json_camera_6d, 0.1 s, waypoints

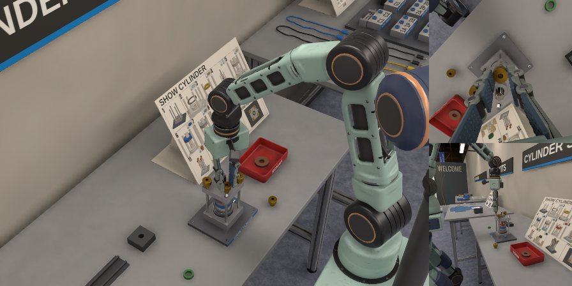R 32 101 1500, 1 74 67, -89 32 -34, 23. Camera 1289, -1 -74 -67
{"arm": {"position": [0.032, 0.101, 1.500], "rotation": [0.465, 0.589, -0.662, -0.885, 0.320, -0.337], "gripper": 0.023}}

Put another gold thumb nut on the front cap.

{"arm": {"position": [0.031, 0.103, 1.504], "rotation": [0.463, 0.590, -0.662, -0.886, 0.319, -0.336], "gripper": 0.014}}
